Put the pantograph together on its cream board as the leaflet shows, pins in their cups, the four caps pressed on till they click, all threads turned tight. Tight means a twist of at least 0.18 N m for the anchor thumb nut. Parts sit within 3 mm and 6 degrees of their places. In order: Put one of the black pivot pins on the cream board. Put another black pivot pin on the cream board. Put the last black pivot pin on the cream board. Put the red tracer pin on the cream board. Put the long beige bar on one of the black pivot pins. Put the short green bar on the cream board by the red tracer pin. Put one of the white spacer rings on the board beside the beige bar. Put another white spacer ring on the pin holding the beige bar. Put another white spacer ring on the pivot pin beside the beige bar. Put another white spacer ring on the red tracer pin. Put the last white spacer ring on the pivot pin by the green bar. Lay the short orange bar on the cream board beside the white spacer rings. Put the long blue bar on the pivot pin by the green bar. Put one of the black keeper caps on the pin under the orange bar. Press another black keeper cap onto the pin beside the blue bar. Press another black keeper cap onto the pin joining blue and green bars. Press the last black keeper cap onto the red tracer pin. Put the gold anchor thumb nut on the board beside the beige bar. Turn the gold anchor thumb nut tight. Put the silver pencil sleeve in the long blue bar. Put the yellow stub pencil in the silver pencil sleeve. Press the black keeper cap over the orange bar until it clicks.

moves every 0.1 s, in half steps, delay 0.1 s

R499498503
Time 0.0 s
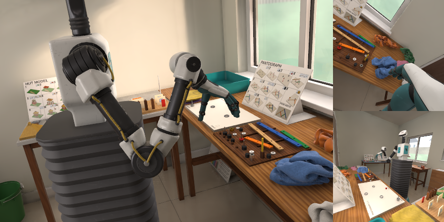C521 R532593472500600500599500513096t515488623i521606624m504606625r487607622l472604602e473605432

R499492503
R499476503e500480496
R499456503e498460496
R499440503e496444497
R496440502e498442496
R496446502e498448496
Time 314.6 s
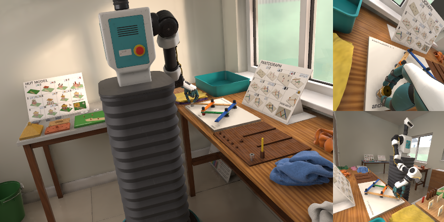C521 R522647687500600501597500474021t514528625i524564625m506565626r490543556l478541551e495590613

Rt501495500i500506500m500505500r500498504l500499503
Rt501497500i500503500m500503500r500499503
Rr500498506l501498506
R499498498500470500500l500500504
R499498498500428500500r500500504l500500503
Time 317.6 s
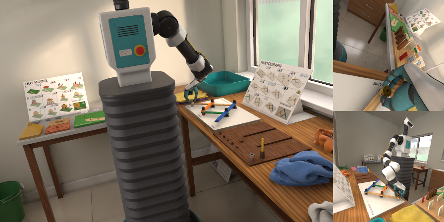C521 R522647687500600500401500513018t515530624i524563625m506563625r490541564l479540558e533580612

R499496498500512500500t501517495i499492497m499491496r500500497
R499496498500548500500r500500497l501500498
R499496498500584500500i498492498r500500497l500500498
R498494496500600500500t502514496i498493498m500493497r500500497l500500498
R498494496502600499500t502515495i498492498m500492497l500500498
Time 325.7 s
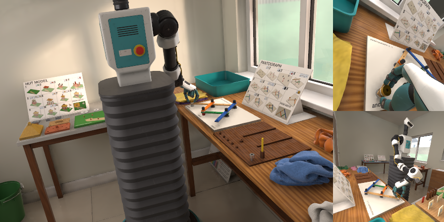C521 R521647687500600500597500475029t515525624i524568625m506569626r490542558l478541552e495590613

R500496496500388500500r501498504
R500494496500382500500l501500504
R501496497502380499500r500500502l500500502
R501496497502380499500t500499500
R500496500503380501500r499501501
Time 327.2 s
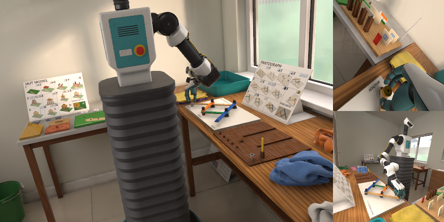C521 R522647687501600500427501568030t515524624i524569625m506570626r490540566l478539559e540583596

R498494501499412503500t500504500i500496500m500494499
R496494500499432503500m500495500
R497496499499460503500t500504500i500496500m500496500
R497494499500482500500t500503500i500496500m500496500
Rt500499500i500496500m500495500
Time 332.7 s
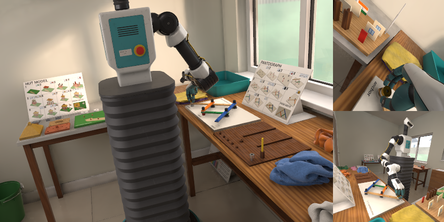C521 R522647687500600500464500593022t515528625i524565625m506565625r490540566l479539559e536588586

Rt500500499i500495500m500501500
Rt500501499i500499500m500498499
Rt501513496i499495498m499493497r500500499l500500499
Rt502522493i498491496m499488495r500500497l500500497
R499498498500506500500t502523493i498490497l501500497
R499498498500536500500r500500497
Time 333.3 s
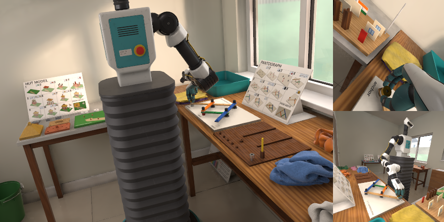C521 R522647687500600500464500593018t515530624i524562625m506563625r490540564l478539557e536588586

R499498498500570500500i498490497r500500497l501501498
R497498499500594500500i498489496m500489496l500500498
R497498499499604498500t502524491i498487495m500487495r500500497l500500498
R497498499499590498500t503527489i498486495m500486494r500500497l500500498
R497498499499562498500t504529488i497485495m499484493l500501498
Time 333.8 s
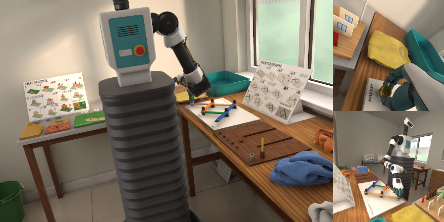C521 R522647687499600500517500598017t515531624i524562625m506563625r490540560l479540555e524595583

R499498498499540498500i497486495r500501498l500501498
R499496498500530500500t505526490i497487495m499485493l500501498
R499498498500530500500t505528489i498486495m500484493r499501499
R499498498500530500500t505529488r499501499l500501499
R499496498499530498500
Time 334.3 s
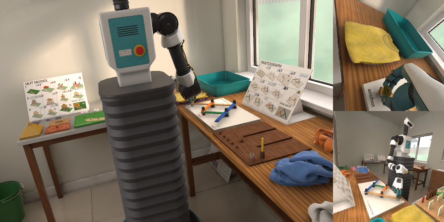C521 R521647687499600500553500585017t514531624i524562625m506563625r490541557l478541552e514597586

R499496498499530498500r500501499
R499498498499530498500
R499498498500530500500
R499496498500530500500t507529488r500502499
R499496498500530500500
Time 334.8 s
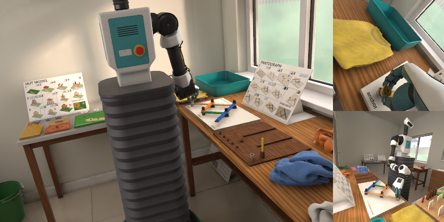C521 R521647687500600500572500569017t513531624i525562625m507563626r490542556l478542551e508598589

R498498496500530500500
R498498496500530500500
R498498496500530500500
R499496498500530500500
R499496498498530501500
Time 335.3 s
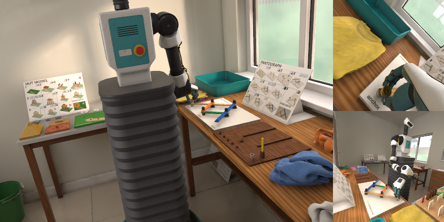C521 R522647687500600501586500550017t513531624i525562625m507563626r490543556l478542551e503598593

R498498496498530501500t509529488i496486494m498483492
R498496496500522500500
hold
R498496496500504500500
hold
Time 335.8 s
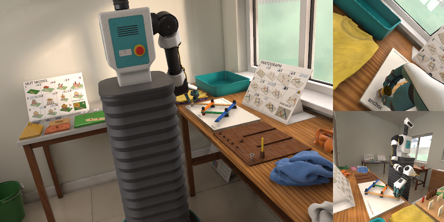C521 R521647688500600500594500533017t513531624i523562625m506563626r490543556l478542551e501597598

hold
R500496496500506500500
R499496494500512500500t510529488
R499496494500516500500
R499496494500516500500
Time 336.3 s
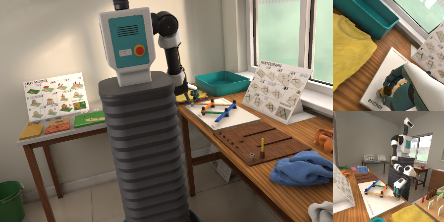C521 R521647687500600500596500529017t514531624i524562625m506563625r490543556l478542551e500596599

hold
hold
hold
R500496496497512499500
R500498496497520499500
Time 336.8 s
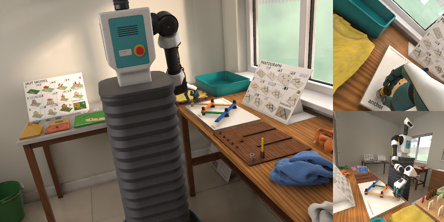C521 R522647687500600500598500522017t514531624i524562625m506563625r490543556l478542551e499596600

R499496494500518500500
R499496494
hold
hold
Rt505515496i499492498m500492497
Rt500501500i500499500m500499500
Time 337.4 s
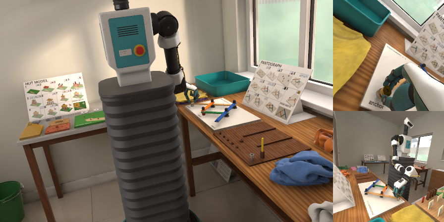C521 R522647687500600501599500515017t514531624i524563625m506563625r490543556l478542551e498595602

R498494496t500498500i500502500m500502500
Rt500496500i499504500m500504500
Rt501493500i499507500m500507500r500499502l500499501
Ri499507500m500506500r500496504l500500503
R499492498t501497500i500503500m500503500r500499505l500499503
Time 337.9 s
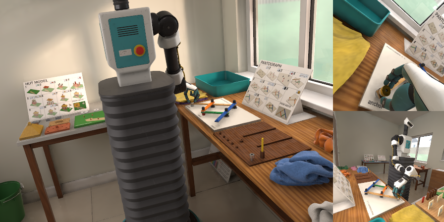C521 R522647687500600500599500514029t514525624i523569625m506569626r490543557l478541552e498595602

R499486498t501502500i500498500m500498500r500499503l501498506
R499470498r500501505
R499452498500496500500i500497500l500500503
R503430492500490500500t500501500l500500502
R510422480500482500500r500500502
